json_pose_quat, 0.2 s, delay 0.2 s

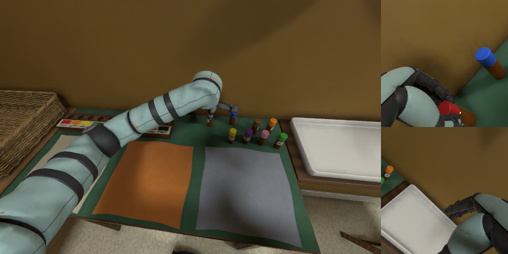R 423 -369 257, 0 0 -100, 100 0 0, 81, tips 13 -10 103, 18 89 104, 3 90 105. L 622 42 62, 0 0 -100, -100 0 0, 15, tips 13 -25 104, 18 -51 105, 4 -53 105. Base. Head 12 34. Camera 217 16 466, 63 17 -76, 19 -98 -5
{"right": {"position": [0.423, -0.369, 0.257], "rotation": [0.001, -0.707, -0.707, 0.000], "gripper": 0.081, "thumb": [0.013, -0.010, 0.103], "index": [0.018, 0.089, 0.104], "middle": [0.003, 0.090, 0.105]}, "left": {"position": [0.622, 0.042, 0.062], "rotation": [0.000, -0.708, 0.707, 0.000], "gripper": 0.015, "thumb": [0.013, -0.025, 0.104], "index": [0.018, -0.051, 0.105], "middle": [0.004, -0.053, 0.105]}, "base": [0.000, 0.000, 0.000], "head": [0.202, 0.599]}

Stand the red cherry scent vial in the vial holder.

{"left": {"position": [0.622, 0.045, 0.117], "gripper": 0.000, "thumb": [0.015, -0.041, 0.099], "index": [0.017, -0.040, 0.101], "middle": [0.003, -0.049, 0.104]}}
